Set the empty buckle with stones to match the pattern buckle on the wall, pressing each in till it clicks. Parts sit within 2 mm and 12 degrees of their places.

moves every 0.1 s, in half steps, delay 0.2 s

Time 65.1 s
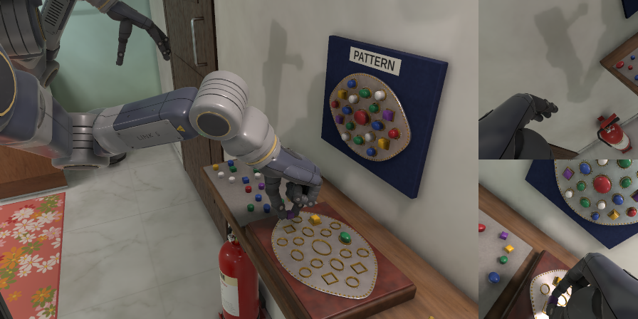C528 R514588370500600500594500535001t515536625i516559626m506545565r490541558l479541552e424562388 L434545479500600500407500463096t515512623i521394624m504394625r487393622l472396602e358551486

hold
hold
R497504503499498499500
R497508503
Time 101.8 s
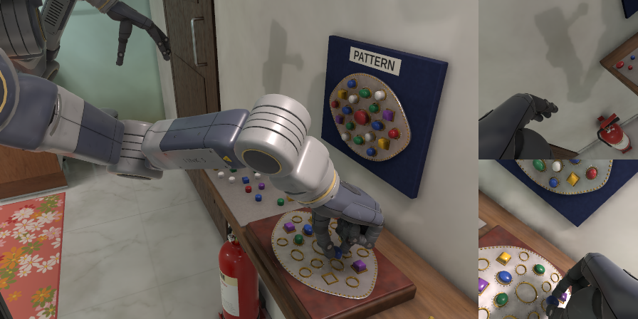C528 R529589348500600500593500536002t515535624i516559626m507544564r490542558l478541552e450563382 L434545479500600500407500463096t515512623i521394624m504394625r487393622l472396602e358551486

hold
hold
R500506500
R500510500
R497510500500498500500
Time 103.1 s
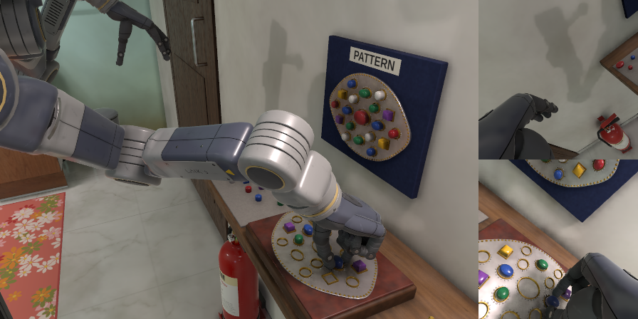C528 R529592347500600500593500537006t515532625i515561626m507544564r490542558l478541552e450565380 L434545479500600500407500463096t515512623i521394624m504394625r487393622l472396602e358551486

Ri500503500
hold
hold
hold
R497488500
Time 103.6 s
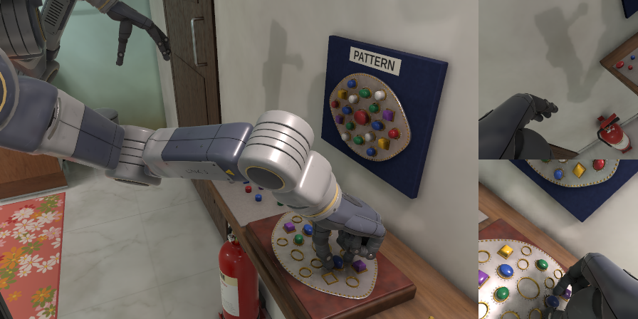C528 R529592347500600500593500537009t516531625i515565626m507544564r490542558l478541552e450565380 L434545479500600500407500463096t515512623i521394624m504394625r487393622l472396602e358551486

R494476500
R486476498497500506500t500499500i500499500m500499503r500499502l500499502
R480482495495500512500m500497504r501497503l500499504
R483490495496500510500m500500507r500499506
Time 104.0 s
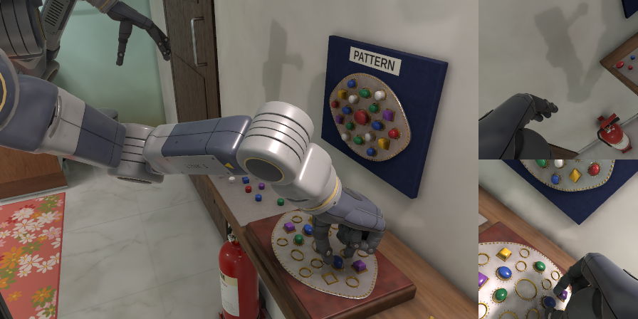C528 R529589347499600500593501537009t516531625i515565626m507544564r490542558l478541552e451564381 L434545479500600500407500463096t515512623i521394624m504394625r487393622l472396602e358551486

R487498496496500507500m500500505l501499505
R491504498l501499503
R496508502m500500502r500500502l501499503
R499514501m500500502r500500502e500498500
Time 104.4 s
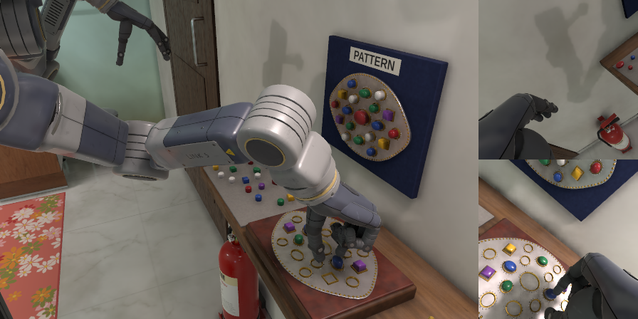C528 R525588346492600497593508537009t515530625i515565626m507543571r490541563l478540558e452563381 L434545479500600500407500463096t515512623i521394624m504394625r487393622l472396602e358551486

R497518500
R496524499m500501502r500500501
R496532499
R494534497
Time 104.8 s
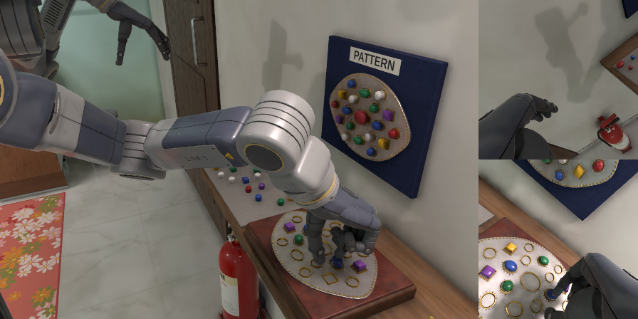C528 R526589346494600497593507537007t515530625i516562625m507543573r490540566l479539560e452563381 L433545479500600500407500463096t515512623i521394624m504394625r487393622l472396602e358551486

R493538496i499504501
Ri499506502
hold
Ri498509503
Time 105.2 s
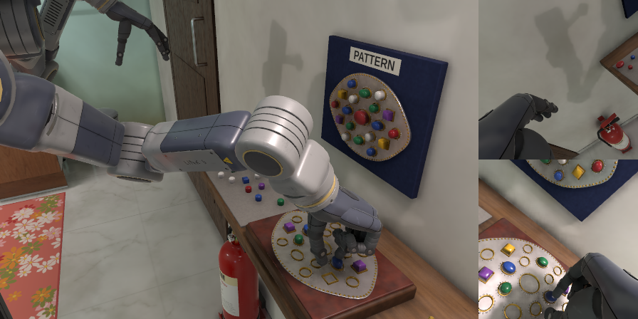C528 R527590346496600498593504537006t515530625i516559623m507544574r490540566l479539560e451564381 L433545479500600500407500463096t515512623i521394624m504394625r487393622l472396602e358551486

Ri498510504
R488532495i498511504
R487512496i498512504
R489494501i498513503
R490486518497502506500
R488480537499506501500i499505501
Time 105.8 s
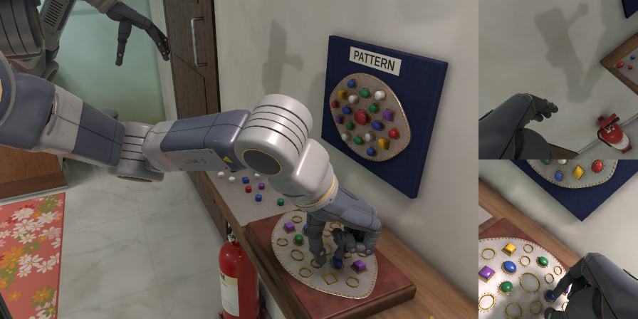C528 R526589346495600498593506537008t515530625i515562625m507544574r490540566l479539560e452563381 L433545479500600500407500463096t515512623i521394624m504394625r487393622l472396602e358551486

R481482558500512497500i501495499e455490527
R477488576501516496500i501493499e434492529
R475494591500518497500i501494498e421496523
R474500601500520497500i500497499e417496517
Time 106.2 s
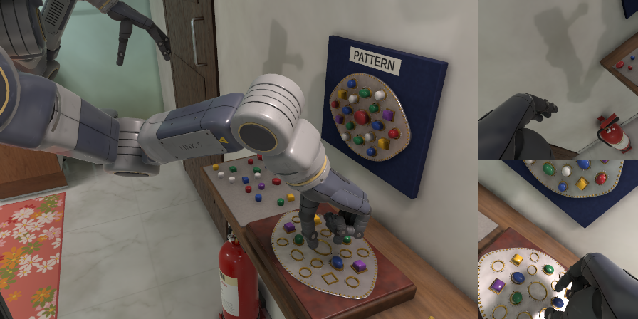C528 R524586353493600497594507532012t515530625i514570627m507544574r490540566l479539560e446562384 L434545479500600500407500464096t515512623i521394624m504394625r487393622l472396602e358551486

R473504605501520496500e420496512
R472504604501520496500e428496505
R474510598501520496500e441496500
R477516589501520496500e453496498
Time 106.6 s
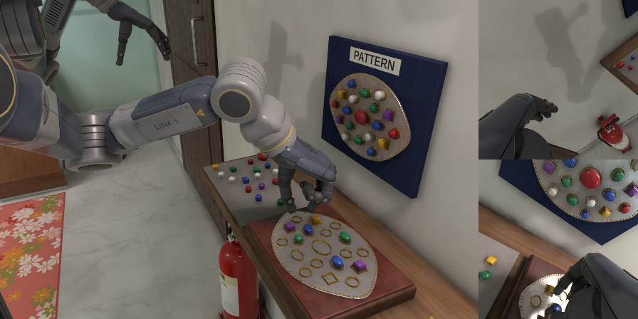C528 R519586374495600499598505518009t515530625i515564625m507544574r490540566l479539560e426561388 L434545479500600500407500464096t515512623i521394624m504394625r487393622l472396602e358551486

R483526570501520496500
R487532550501518496500
R490532526500516497500
R495526509500512497500
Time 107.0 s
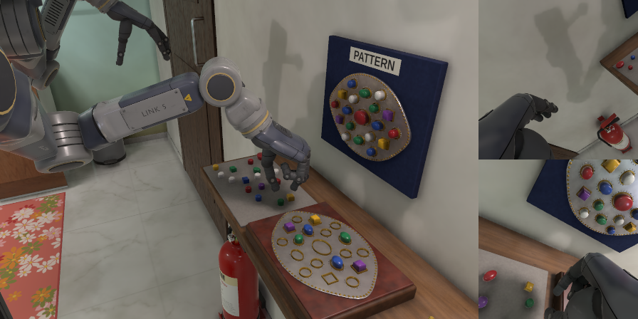C528 R514589394499600500600501503009t515530625i515564625m507544574r490540566l479539560e414561388 L434545479500600500407500463096t515512623i521394624m504394625r487393622l472396602e358551486

R496516502501506499500
hold
hold
hold
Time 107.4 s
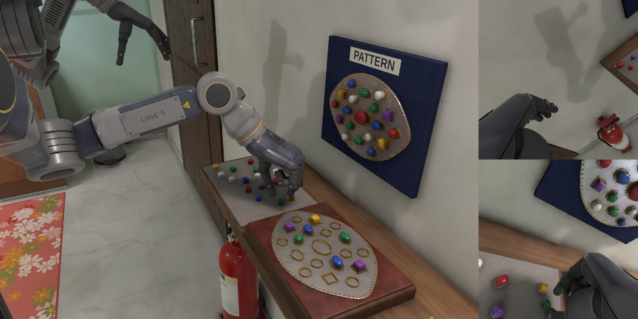C528 R513595397500600500600500494009t515530625i515564625m507544574r490540566l479539560e411563385 L434545479500600500407500464096t515512623i521394624m504394625r487393622l472396602e358551486

R497512500
R499522499
R497522500
R497516500500502500500
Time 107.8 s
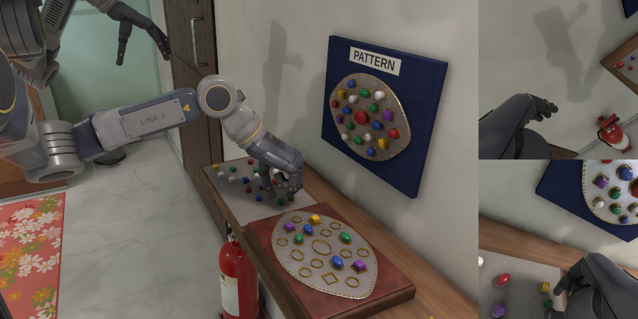C528 R513597397500600500600500494009t515530625i515564625m507544574r490540566l479539560e411564385 L434545479500600500407500463096t515512623i521394624m504394625r487393622l472396602e358551486

hold
hold
Rt499504500i500496500
Rt500505500i501495500
Rt500506500i501495500
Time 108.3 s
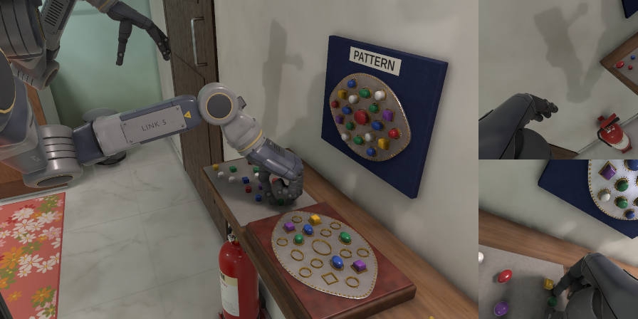C528 R513600397500600500600500493009t515530625i515564625m507544574r490540566l479539560e411565384 L434545479500600500407500463096t515512623i521394624m504394625r487393622l472396602e358551486

R497502503t500506500i501495500
Rt500504499i500496499l500500499
Rt501508497i501493497m500500497r500500497l500500497
R497500500t501507497l501500497
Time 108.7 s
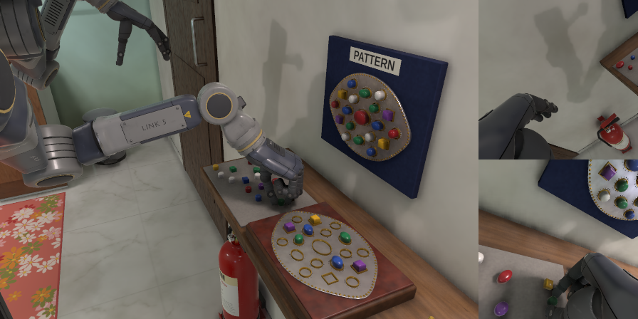C528 R513599397500600500600500493003t515534625i516560626m507544574r490540566l479539560e411565384 L434545479500600500407500463096t515512623i521394624m504394625r487393622l472396602e358551486

R497490500t501510498i501492498m500500497r500500497
R499476499499498499500t501509498m500500497r500500497l501501497
R502460491i501491498m500500497
R507452480500498500500e520476523
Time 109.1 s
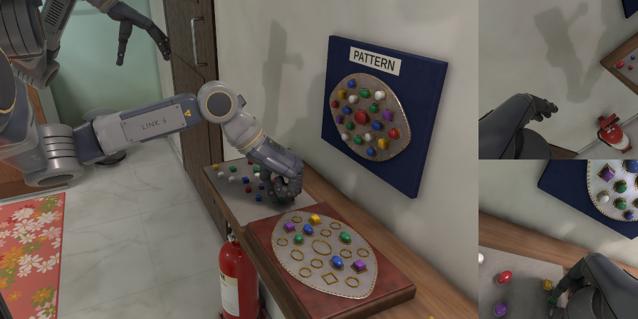C528 R514598397500600500600500494001t515535625i516559625m507544571r490540563l479539557e411565384 L434545479500600500407500464096t515512623i521394624m504394625r487393622l472396602e358551486

R517456457500496500500m500500497r500501497l500500498e531478522
R526464438500496500500e545486516
R533476425e554494511
R536486417500498500500m500500497r500501499l500501499e563496508
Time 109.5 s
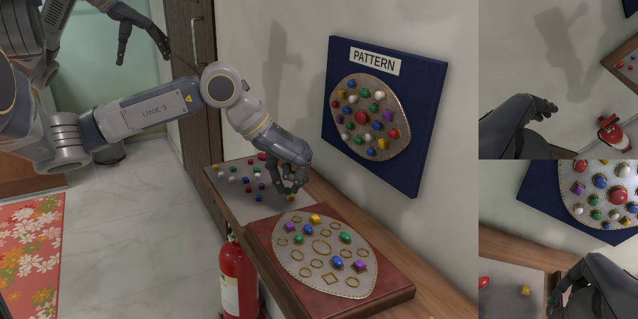C528 R517589390500600500600500496001t515535625i516559626m507544567r490541559l479540554e414561388 L434545479500600500407500463096t515512623i521394624m504394625r487393622l472396602e358551486

R536492414500496500500e568498502
R536496414500496500500e571502496
R535500419e572502492
R531504426499496499500e566502489
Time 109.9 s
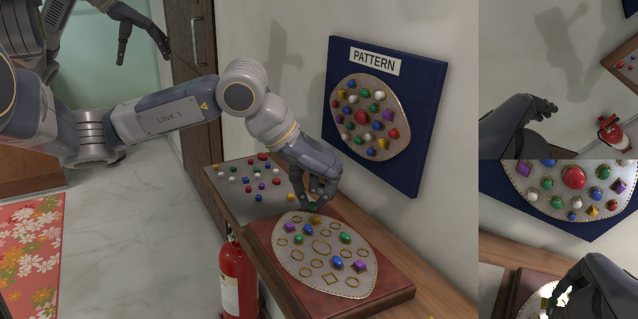C528 R525586371500600500600500499001t515535625i516559626m507544564r490542558l478541553e427560389 L434545479500600500407500463096t515512623i521394624m504394625r487393622l472396602e358551486

R526508438e557502487
R519512452501498499500
R510516471501498499500
R504516487499498499500
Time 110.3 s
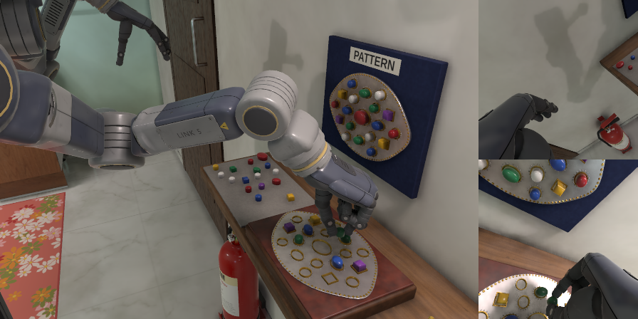C528 R532587356500600500600500501001t515535625i516559626m507544564r490542558l478541553e440561387 L434545479500600500407500464096t515512623i521394624m504394625r487393622l472396602e358551486

R501510496
hold
R496500502500500500500
hold
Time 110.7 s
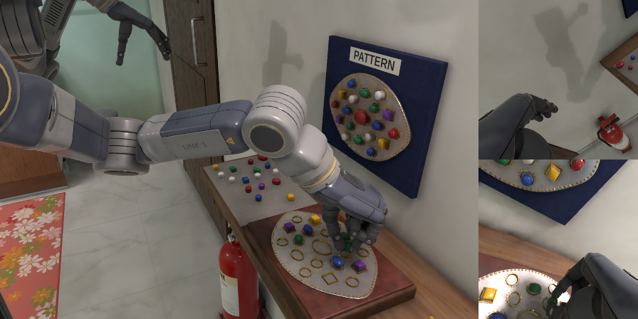C528 R534590353500600500600500502001t515535625i516559626m507544564r490542558l478541553e443563385 L434545479500600500407500463096t515512623i521394624m504394625r487393622l472396602e358551486

hold
R497504500
R497508500
R497510500
R496508502t501506498i501493498r500501499
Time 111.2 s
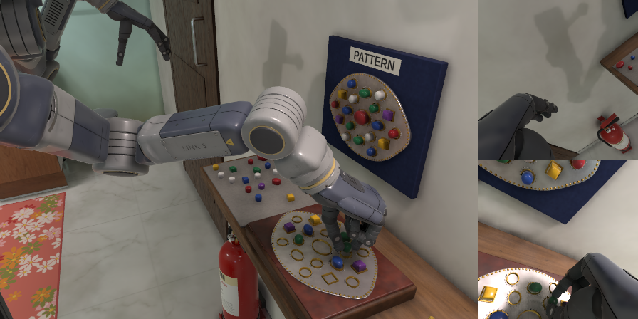C528 R534591353500600500600500502001t515535625i516559626m507544564r490542558l478541553e443563385 L434545479500600500407500463096t515512623i521394624m504394625r487393622l472396602e358551486

R496504502t500502499i500498499r500500499
Rt500499500i500501500r500499500
Rt500498500i500502500r500500501
Rt500497500i499503500
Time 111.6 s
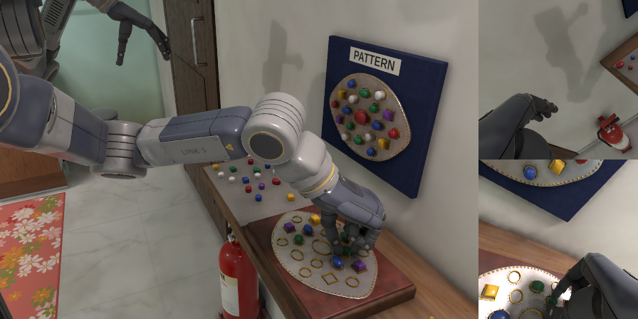C528 R534592353500600500600500502002t515535625i516559626m507544564r490542557l478541553e442564384 L434545479500600500407500464096t515512623i521394624m504394625r487393622l472396602e358551486

Rt500496500i499504500
Rm500498503r500499503l500498502
Ri500503500m499499507r500498504l501498503
Rl501498503
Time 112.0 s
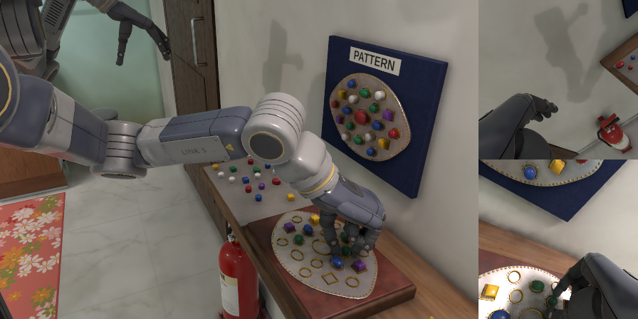C528 R534592353500600500600500502006t515531625i515562626m507544564r490542558l478541553e442564384 L434545479500600500407500463096t515512623i521394624m504394625r487393622l472396602e358551486

Rr500499503l500500504
Rm500500502
Ri499502500m500500502r500500502l500500503
Ri499503500m500500502r500500502
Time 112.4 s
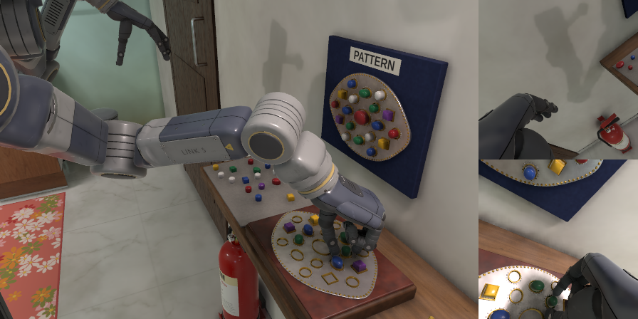C528 R534592353500600500600500502008t515530625i516563625m506543571r490540563l479539556e442564384 L434545479500600500407500463096t515512623i521394624m504394625r487393622l472396602e358551486

Rm500500502
Rm500501502r500500502
R497498500
R497488500
R497478500i499502501
R487478502499500507500i500499501
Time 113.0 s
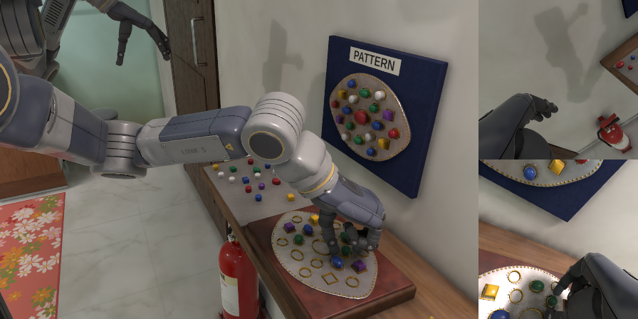C528 R533592353500600500600500502009t515530625i515565625m506543574r491540566l479539559e442564384 L434545479500600500407500463096t515512623i521394624m504394625r487393622l472396602e358551486

R479484503499500513500i500498500
R480492501501500511500
R487498499500500508500
R493504499
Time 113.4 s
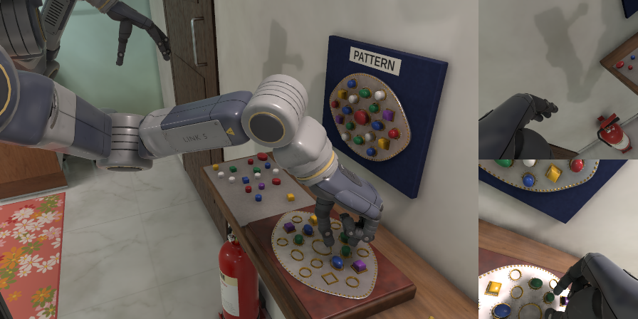C528 R531588353494600500600506502009t515529625i515565626m506543574r491540566l479539559e444561386 L434545479500600500407500463096t515512623i521394624m504394625r487393622l472396602e358551486

R496508502
R497512503
R497516500
R496524499e500504497
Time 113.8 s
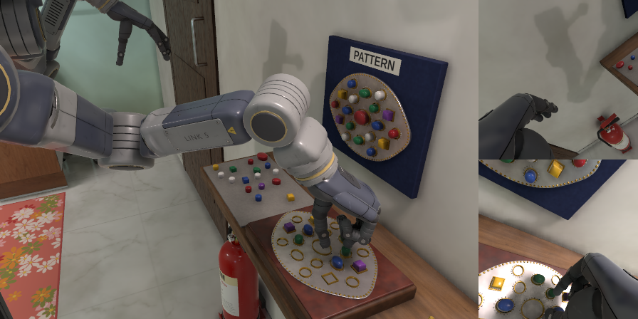C528 R530589353492600500600508502009t515529625i515564625m506543574r491540566l479539559e445561386 L434545479500600500407500464096t515512623i521394624m504394625r487393622l472396602e358551486

R496530499
R494534500
R493538502i499504502
hold
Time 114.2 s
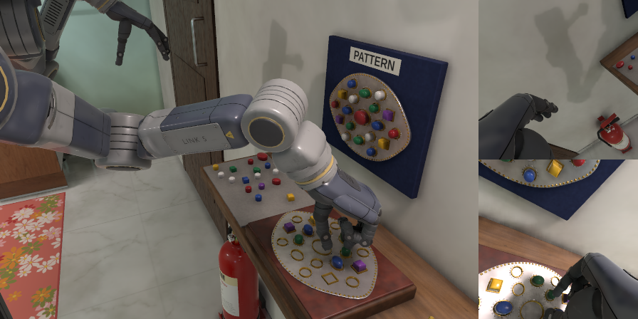C528 R531590352495600500600505502008t515529625i516561624m506543574r491540566l479539559e444561386 L433545479500600500407500463096t515512623i521394624m504394625r487393622l472396602e358551486

Ri499507503
R489536501499498510500i499508503
Ri498509503
Ri498510504
R489532501i498511504
